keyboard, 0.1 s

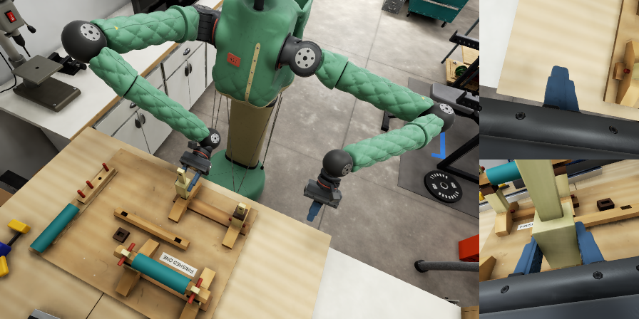R -121 871 458, -40 25 -88, -91 1 41, 42. L 323 821 334, -22 82 -53, -92 0 39, 0. Base. Camera 1018, 8 83 56, 100 -10 0

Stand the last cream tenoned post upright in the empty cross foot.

R> f2 x10
